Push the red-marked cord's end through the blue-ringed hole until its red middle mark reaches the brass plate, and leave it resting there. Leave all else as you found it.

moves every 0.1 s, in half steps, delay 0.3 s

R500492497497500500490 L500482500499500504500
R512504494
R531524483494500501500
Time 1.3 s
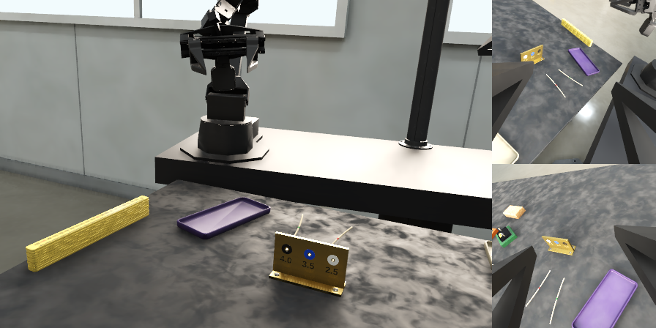C517 R492519434509540409401512496066 L595511431409541490494510599066

R558552470496502502500
R582578460501506506500
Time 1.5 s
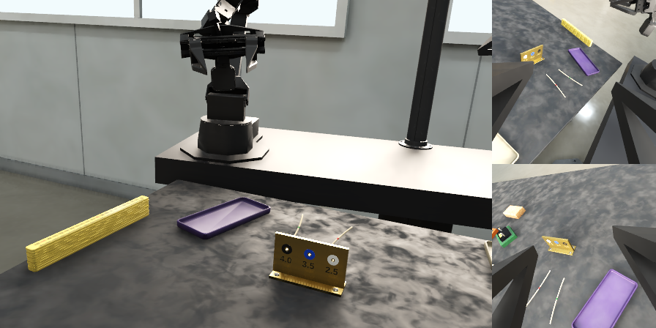C517 R492519434509539408401511496056 L595511431409541490494510599066

R601588451506508509500
R606596447515514513500
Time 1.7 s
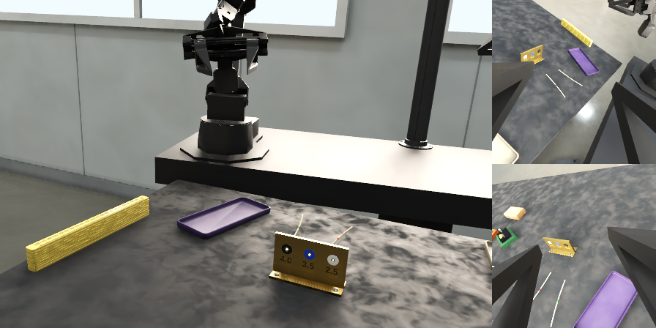C517 R495522432508538408401511496056 L595511431409540490494510599066

R605596444521522515500
R605588444525528517500
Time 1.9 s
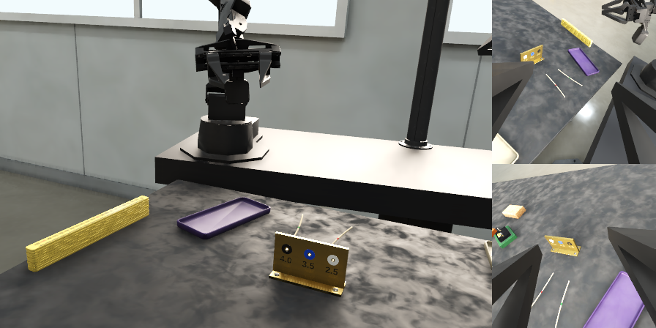C517 R500526429507537407401510497056 L595511431409540490494510599066

R603590450528532515500
R599590457530534509500
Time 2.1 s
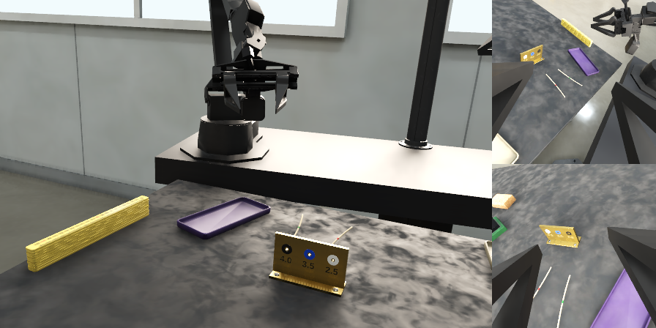C517 R510536424500544410400505503056 L595511431409540490494510599066

R588586462532536503500
R577582466532538496500
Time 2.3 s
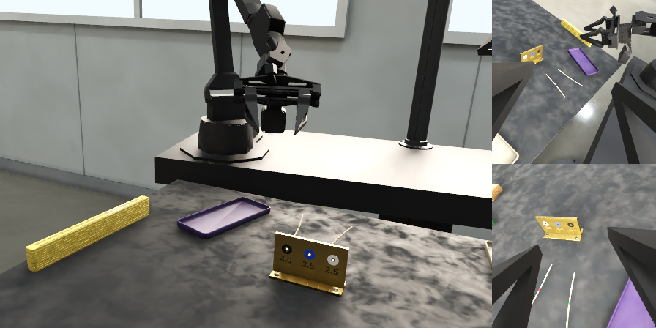C517 R517543420490550414401500512056 L595511431409540490494510599066

R568576470532538489500
R560570471531538483500
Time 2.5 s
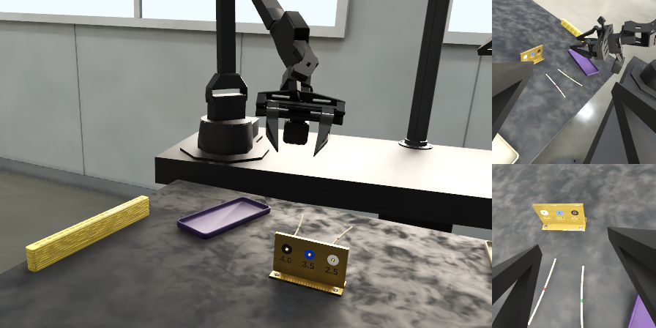C517 R524551417481557420402496521056 L595511431409540490494510599066

R553564474531536480500
R549556476529532476500
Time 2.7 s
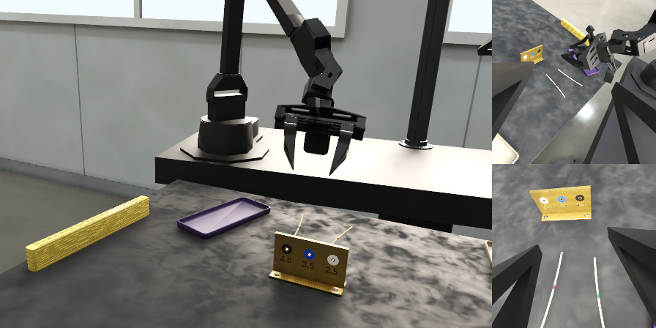C517 R529557415474565428405495530056 L595511431409540490494510599066

R542546478523528477500
R531534480519522479500
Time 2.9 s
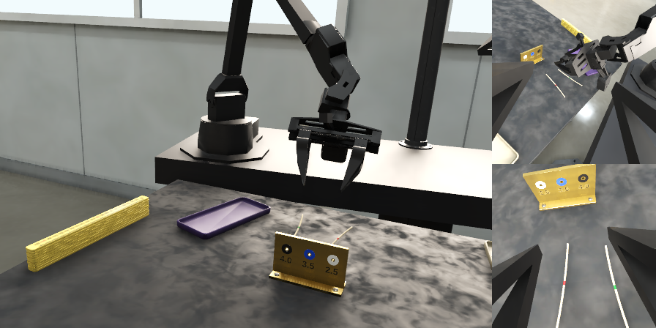C517 R533563414471572437408497539056 L595511431409540490494510599066

R520520485513516485500
hold
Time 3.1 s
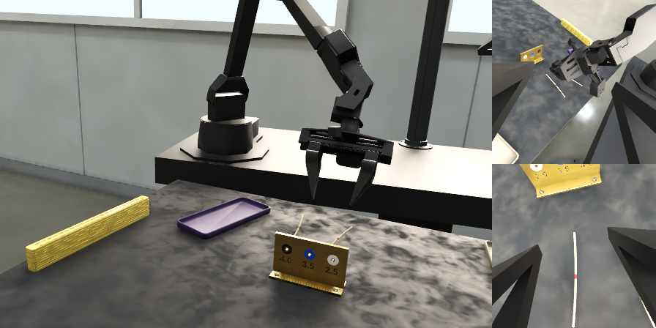C517 R536568413471578445411498546056 L595511431409540490494510599066

R507498490
hold
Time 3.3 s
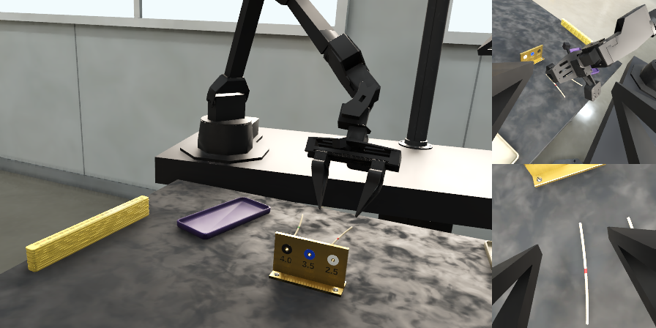C517 R538570412471581450413499549056 L595511431409540490494510599066

R503492492497502498468
R497502490505502496500
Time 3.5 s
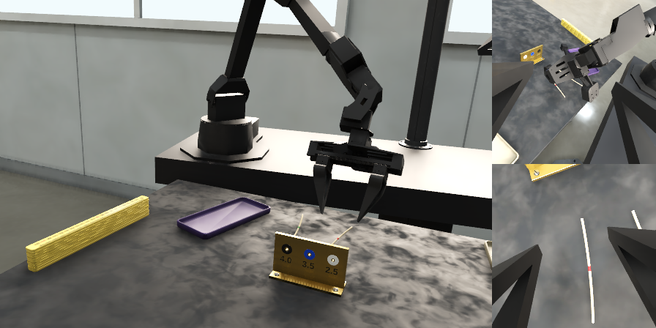C517 R539571412472583453414500551056 L595511431409540490494510599066

R491520489517506490500
R488536486528508485500
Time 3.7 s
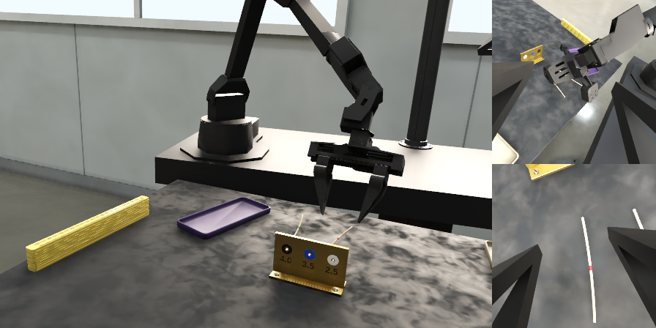C517 R539571412472584453414500551050 L595511431409540490494510599066

R489542488531510480500
R494540488528510481500
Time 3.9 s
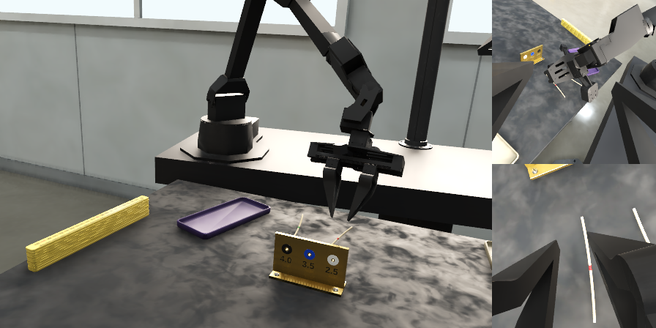C517 R538573412472585456414499552024 L595511431409540490494510599066

R496534488523510484500
R498524489516508487500
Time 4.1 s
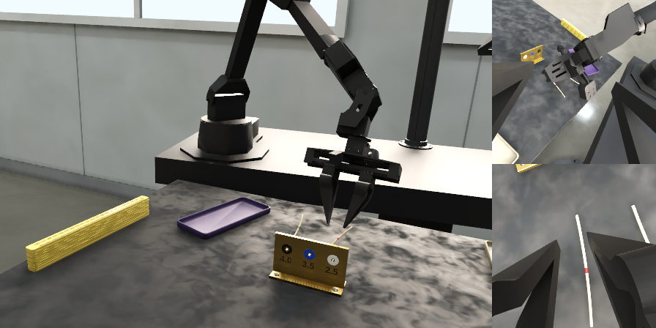C517 R537577411475590464415497553024 L595511431409540490494510599066

R500516490511506491500
R501506491
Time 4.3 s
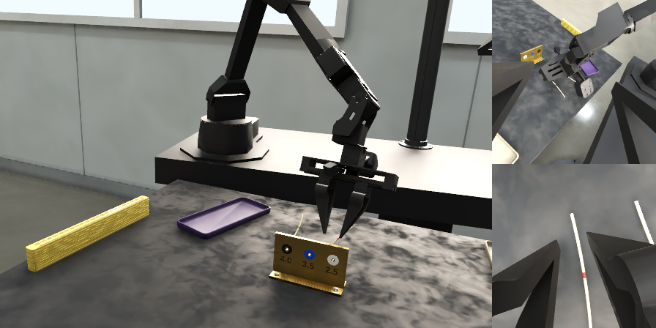C517 R536580411478593472417497555024 L595511431409540490494510599066

R501500491502502497500
hold
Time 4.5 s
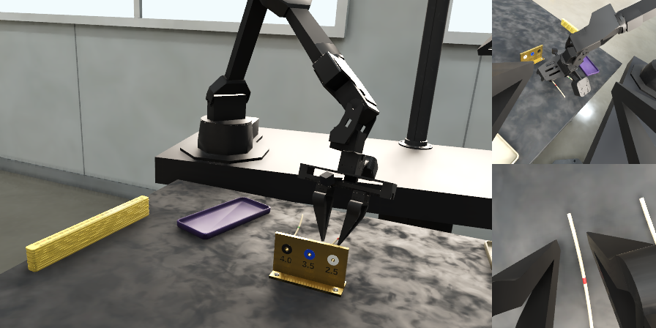C517 R536583411480595477417496556024 L595511431409540490494510599066

hold
R501492491498502499476
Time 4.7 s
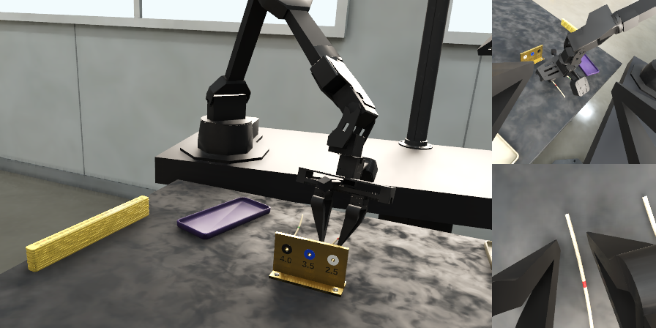C517 R536584411481596478418496557024 L595511431409540490494510599066

hold
hold
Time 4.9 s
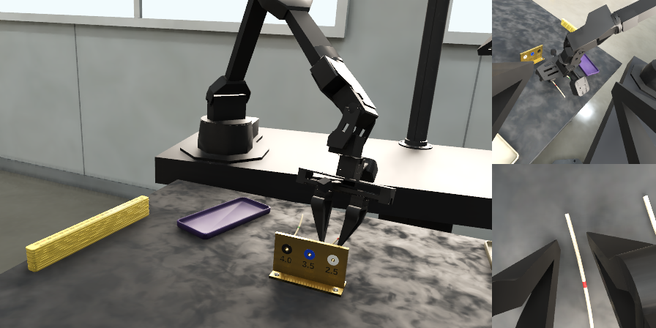C517 R536584411481596478418496557024 L595511431409540490494510599066

hold
R501486491497500498500
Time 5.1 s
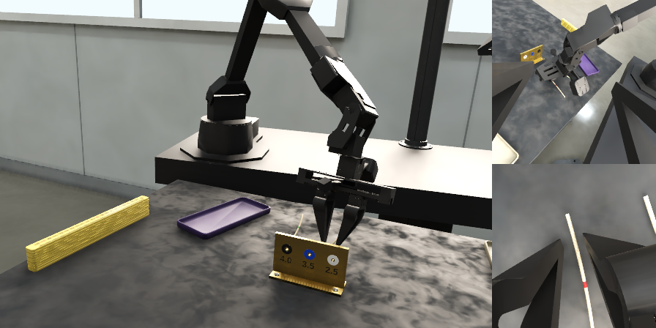C517 R536584411481596478418496557001 L595511431409540490494510599066

R502456484495500497500
R498426474491498496500
R492406463489494495500
R487394449487490494500
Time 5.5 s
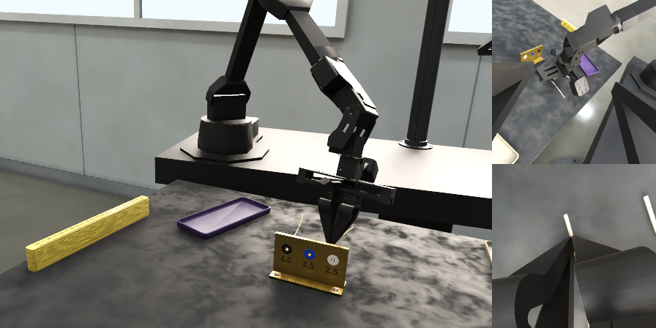C517 R536584411481596479418496557001 L595511431409540490494510599066

R477414439491486496500
R470442435494486498500
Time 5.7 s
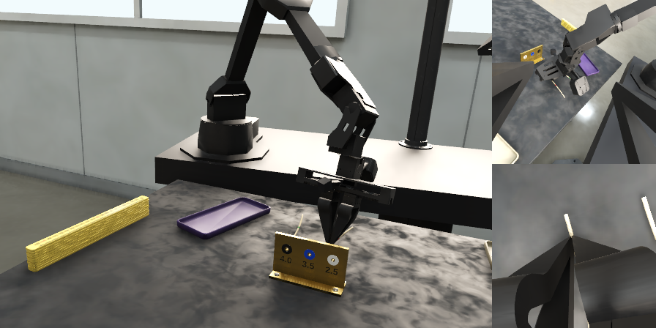C517 R535582411480596480417495556001 L595511431409540490494510599066

R468458431496488499500
R470470432496490499500
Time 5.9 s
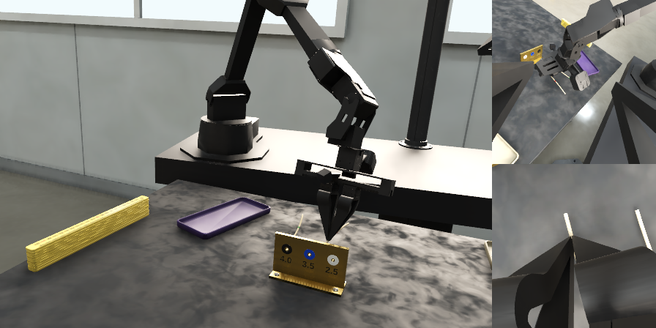C517 R534577408481596478415496553001 L595511431409540490494510599066

R474484443
R481488455
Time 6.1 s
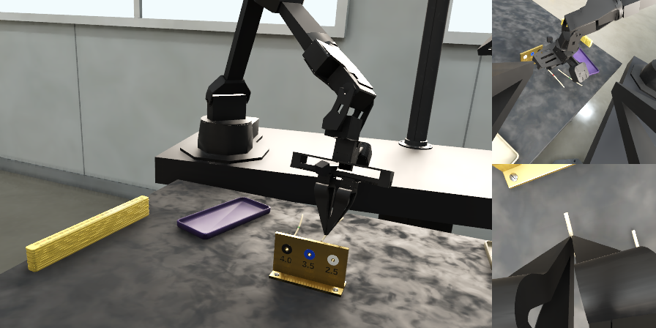C517 R532574404482596477413496549001 L595511431409540490494510599066

R490488469
R496488478
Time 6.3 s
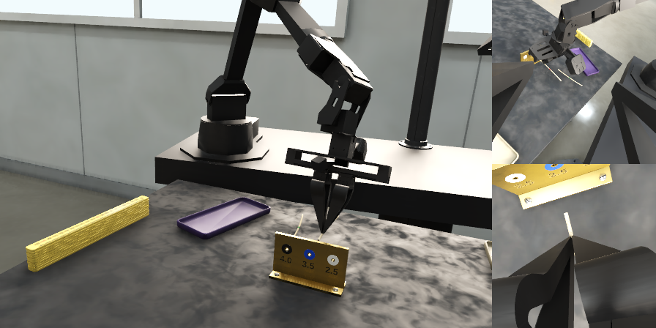C517 R530572400483596476412496547001 L595511431409540490494510599066

hold
hold
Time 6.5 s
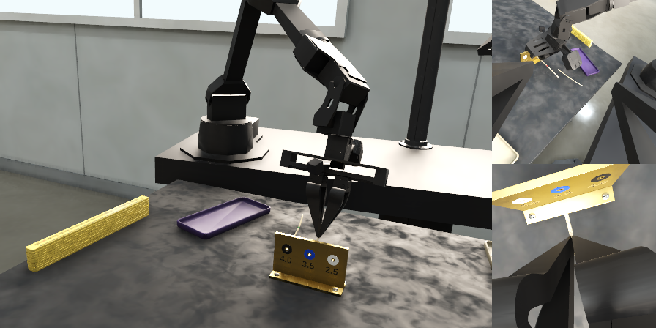C517 R528573396483595476411495546001 L595511431409540490494510599066

R499490487
R496492485
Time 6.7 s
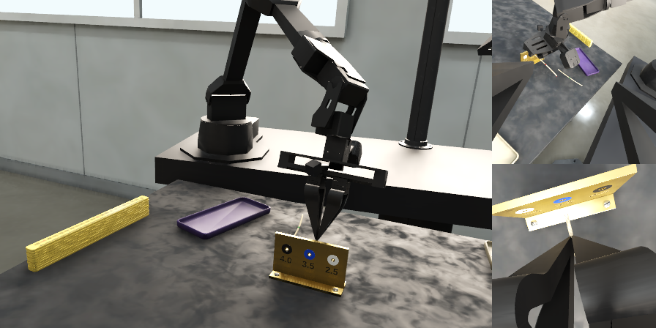C517 R528573395483596476411495546001 L595511431409540490494510599066

R496492485
R496490485
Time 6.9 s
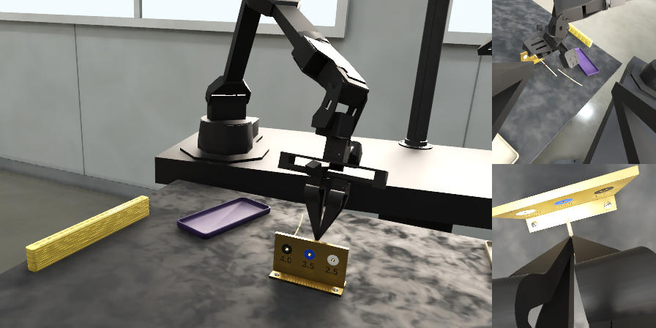C517 R528573395483596476411495546001 L595511431409540490494510599066

hold
R499488487
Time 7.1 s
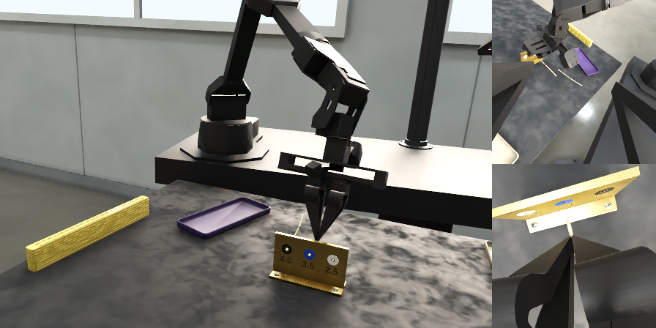C517 R527573395483596476411495546001 L595511431409540490494510599066

hold
hold
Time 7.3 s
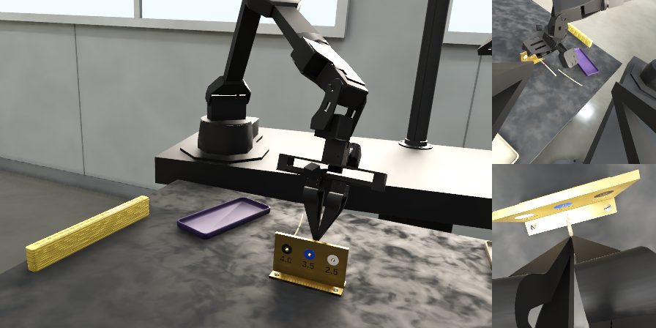C517 R527573395483596476411495546001 L595511431409540490494510599066

R499488487
R500486486
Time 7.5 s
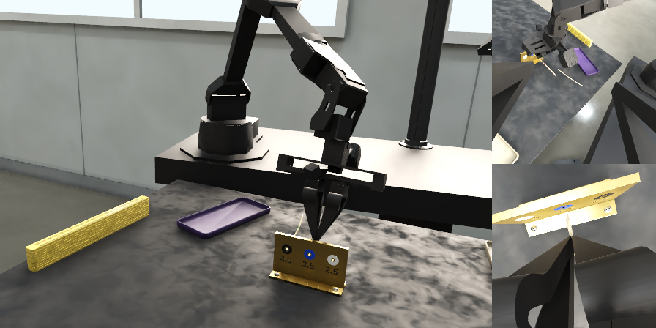C517 R527573394483596476411495546001 L595511431409540490494510599066

R500486483
R498486482
R497488480
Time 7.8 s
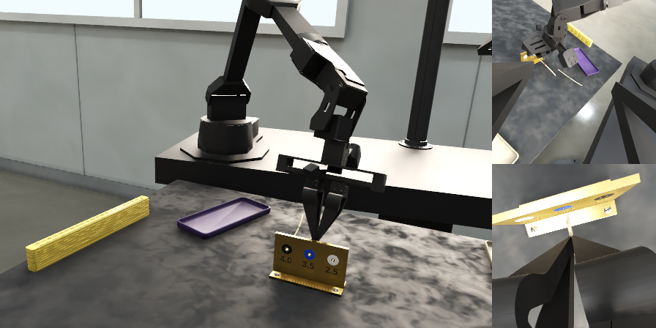C517 R527573394483596476411495546001 L595511431409540490494510599066

R495488482
hold
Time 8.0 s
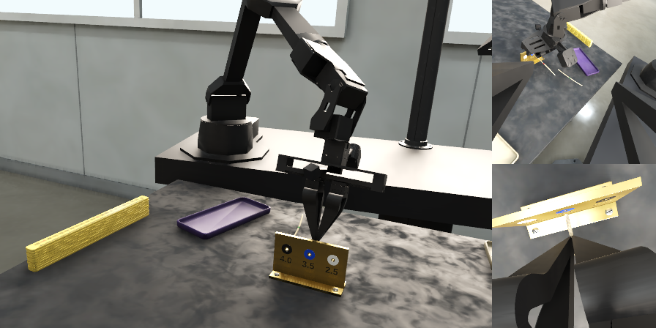C517 R527573393483596476411495546001 L595511431409540490494510599066

hold
R500486490
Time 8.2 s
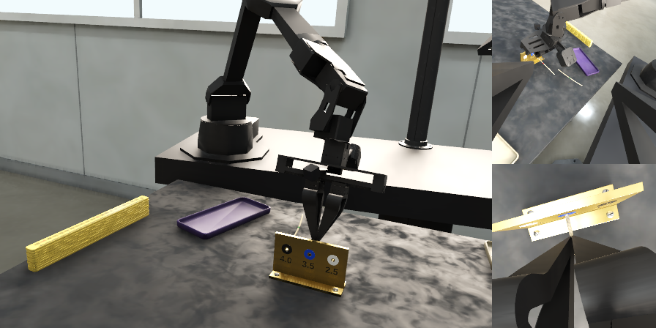C517 R527573393483596476411495546000 L595511431409540490494510599066

hold
R500486490
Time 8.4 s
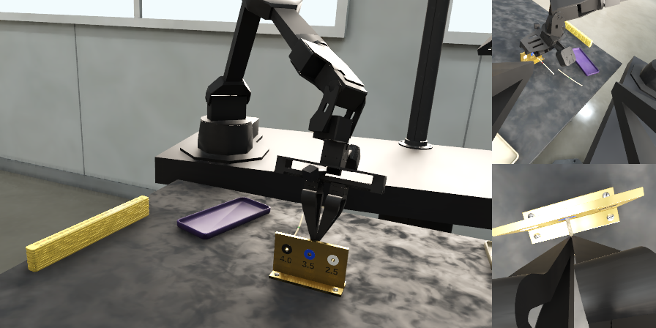C517 R526573392483596476411495546000 L595511431409540490494510599066

R497486483
R493486478
R492486477
R493486478496500499500
hold
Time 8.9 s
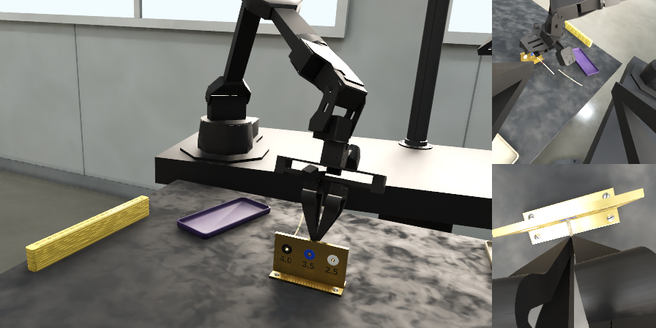C517 R526573392483596476411496546000 L595511431409540490494510599066

hold
R496484488
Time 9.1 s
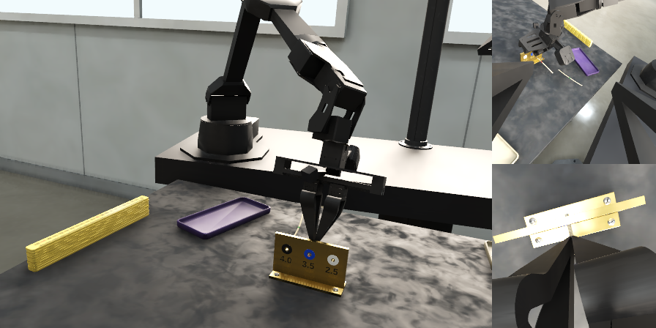C517 R526573391483596476411495546000 L595511431409540490494510599066

hold
R498484489496500499527
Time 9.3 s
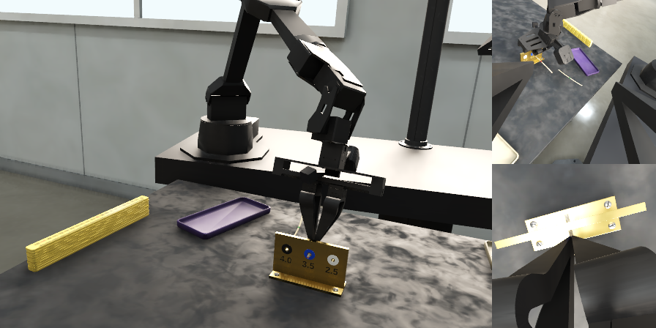C517 R525573390483596476411496546000 L595511431409540490494510599066

R498484489
hold
hold
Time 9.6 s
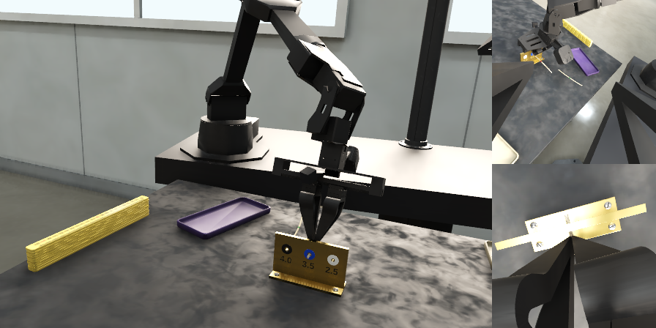C517 R525573390483596476411495546004 L595511431409540490494510599066

R500482490
R506476502487498501500
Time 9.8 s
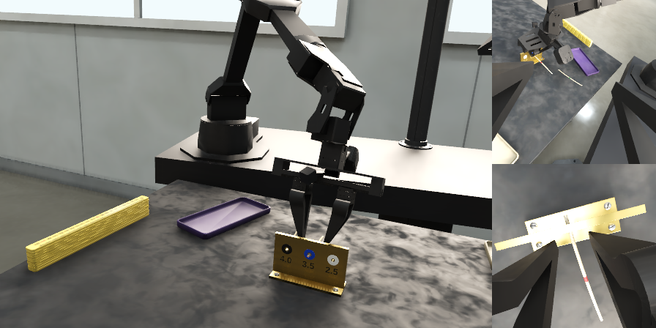C517 R525573390483596476411495546027 L595511431409540490494510599066

R514470515476498503500
R523472531465498507500
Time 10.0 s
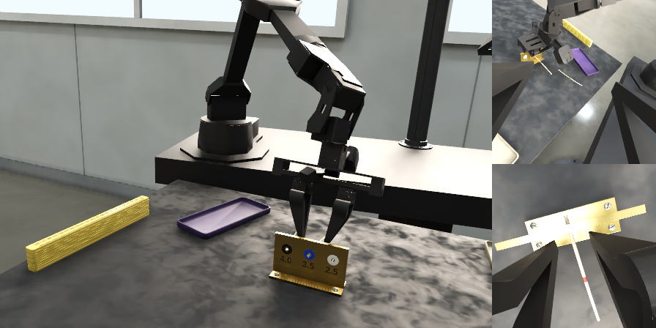C517 R525573390483596476411496546027 L595511431409540490494510599066

R532466537456498511500
R536470540455496512500
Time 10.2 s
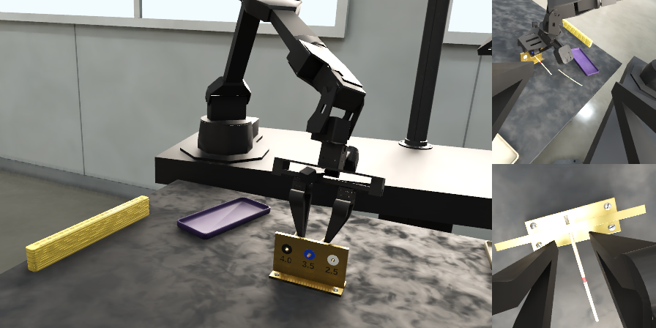C517 R525574390482595475411495546027 L595511431409540490494510599066

R533476540456494511500
R529476532463492508500
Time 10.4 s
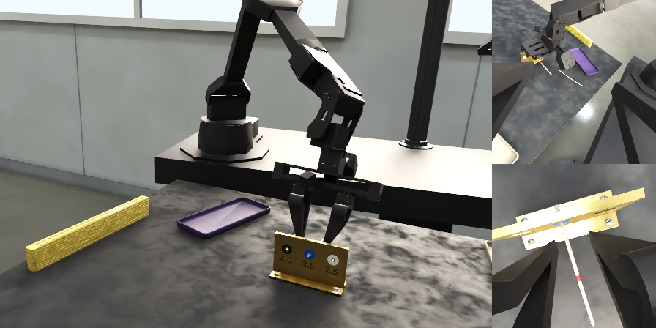C517 R525576393480594471412495547027 L595511431409540490494510599066

R524472522469492505500
hold
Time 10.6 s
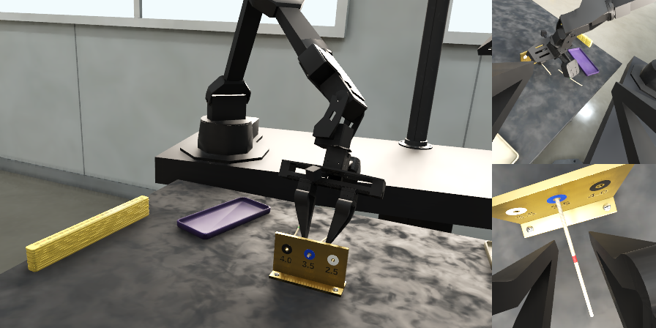C517 R528576397475588460413497548027 L595511431409540490494510599066

R514464500
hold
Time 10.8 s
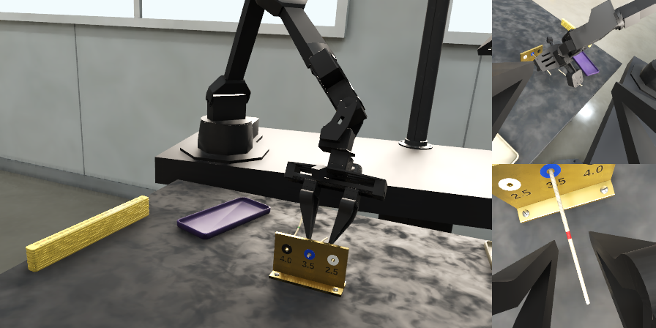C517 R529578401473584453412498548027 L595511431409540490494510599066

hold
hold
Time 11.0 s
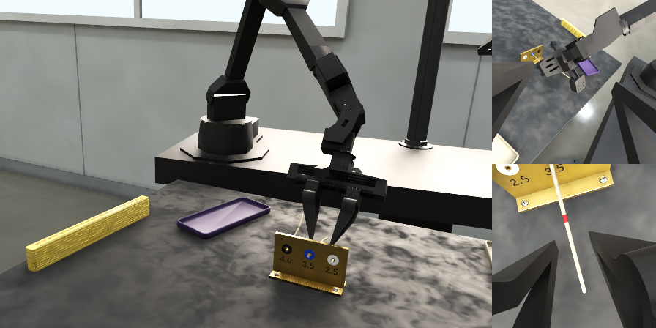C517 R530578402472582450412498547027 L595511431409540490494510599066

hold
hold
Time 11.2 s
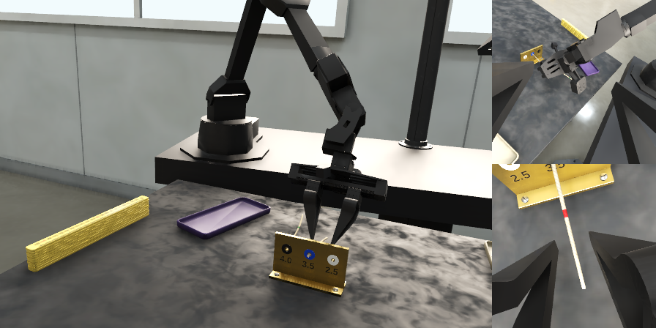C517 R530578402472581449411498546027 L595511431409540490494510599066

hold
R509462491491500496473
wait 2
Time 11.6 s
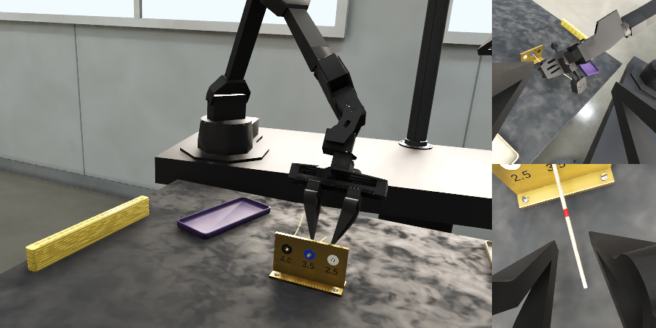C517 R530578402472581449411498546027 L595511431409540490494510599066

hold
hold
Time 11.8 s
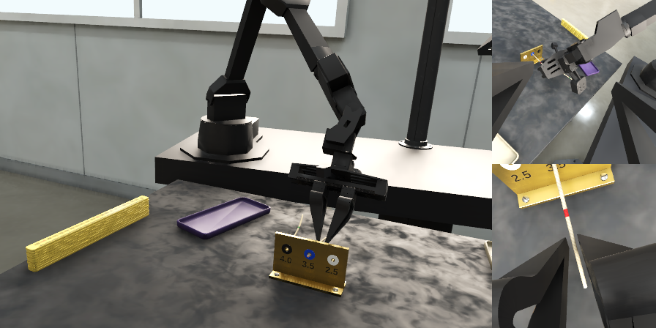C517 R531578402472581449411498546001 L595511431409540490494510599066

R502460484493498495500
R498456472497500493500
R492460460504500491500
R487464449510502490500
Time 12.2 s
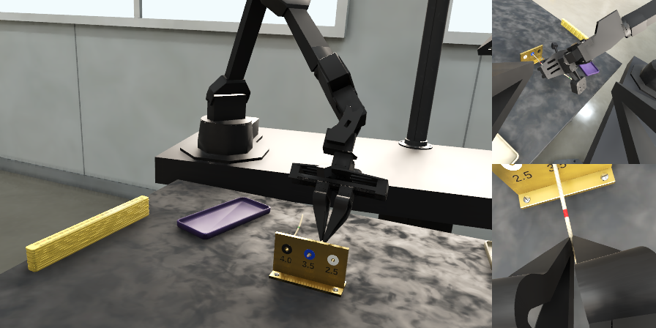C517 R531578402472581449411498546001 L595511431409540490494510599066

R482470449511502491500
R480476452513502492500
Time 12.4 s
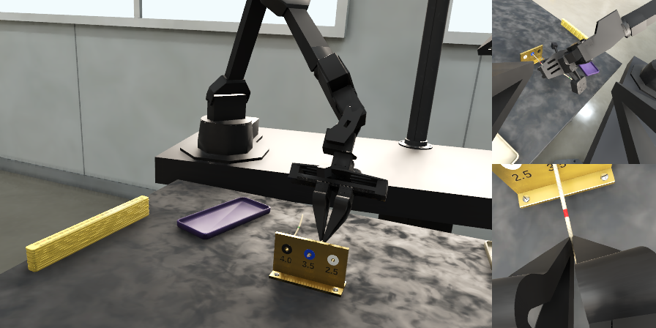C517 R530578402472582450411497545001 L595511431409540490494510599066

R484482457513504492500
R486482464
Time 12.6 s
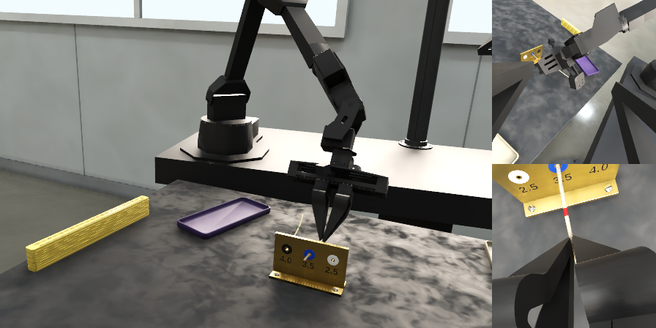C517 R529575398474584452411498545001 L595511431409540490494510599066

R491482471505504493500
R495484479501502496500
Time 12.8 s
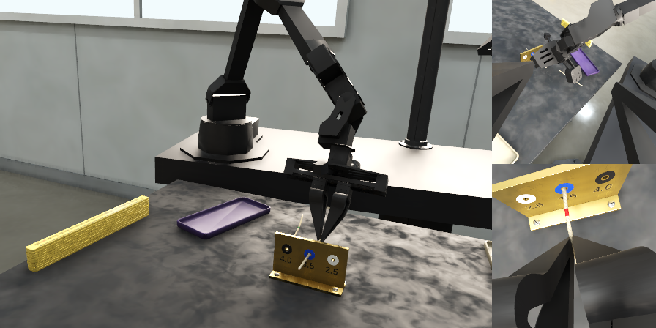C517 R528575395476586456410497544001 L595511431409540490494510599066

hold
hold
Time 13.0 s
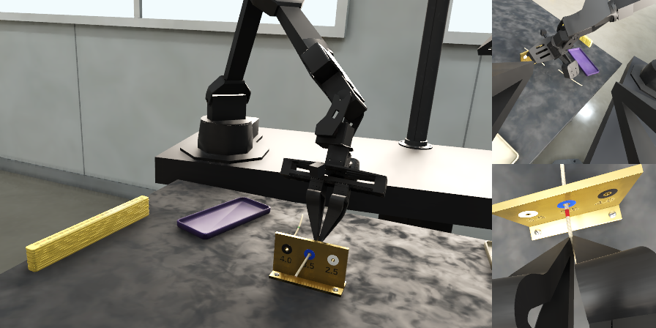C517 R527575393476588459411497545001 L595511431409540490494510599066

R499484487496500499539
hold
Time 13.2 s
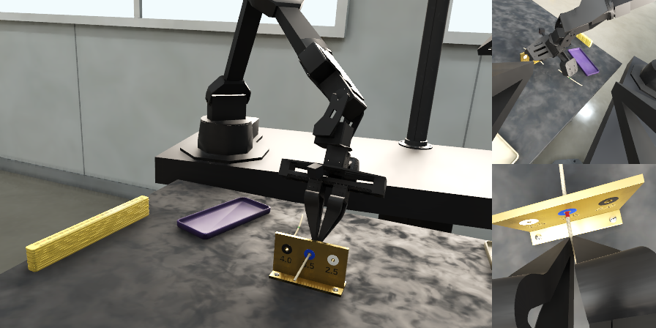C517 R527574393477589461411497546001 L595511431409540490494510599066

hold
hold
